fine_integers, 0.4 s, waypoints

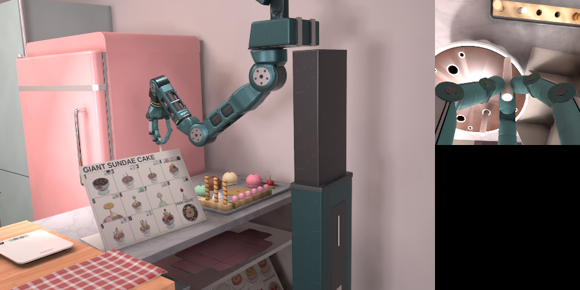R 593 33 283, -2 -2 -100, -89 46 1, 6, tips 0 -12 151, 11 6 152, -8 5 152. Base. Camera -756 1314 563, 62 -76 -16, -78 -63 -4
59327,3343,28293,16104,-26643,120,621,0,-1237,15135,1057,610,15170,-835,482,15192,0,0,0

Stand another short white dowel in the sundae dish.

63503,8457,27375,16124,-26971,-4,0,0,-146,14544,-450,-236,14180,741,-425,14197,21,0,-3
